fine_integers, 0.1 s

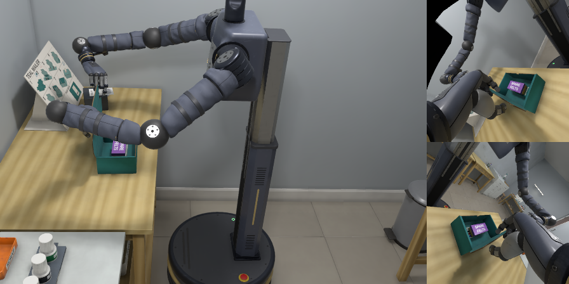R 558 -150 1022, -4 36 -93, -63 71 30, 19, tips 15 23 124, 15 70 125, 6 43 74, -10 40 66, -21 39 59. L 547 148 1025, -1 -35 -94, 58 76 -30, 19, tips 15 -23 124, 15 -70 125, 6 -44 74, -10 -40 66, -21 -39 60. Base. Camera 287 1528 1880, -11 -83 -54, -99 9 7
55785,-14958,102224,-10222,28307,5479,1878,1490,2308,12441,1549,7024,12508,612,4349,7422,-983,3990,6573,-2099,3878,5915,54670,14843,102478,9121,28577,-5294,1905,1466,-2290,12412,1519,-7035,12547,619,-4354,7429,-971,-4010,6612,-2138,-3924,5960,0,0,0

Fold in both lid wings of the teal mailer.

56045,-14505,100102,-9841,28315,5331,1899,1487,2332,12439,1538,7027,12504,621,4348,7502,-988,3997,6555,-2071,3878,5907,54930,14266,100261,8731,28533,-5243,1910,1456,-2266,12456,1504,-7062,12549,614,-4352,7437,-976,-4009,6621,-2116,-3927,5968,3,0,1
